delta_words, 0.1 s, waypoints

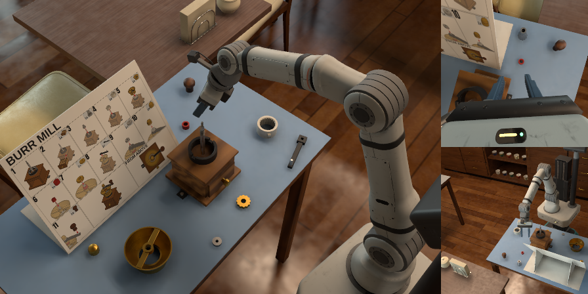R -39 1098 965, -38 91 13, 33 0 94, 44. Camera 1245, 1 80 60, 100 -1 0

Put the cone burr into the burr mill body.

R left 57 down 24 away 54 tipaway 2 ccw 8 tipleft 5
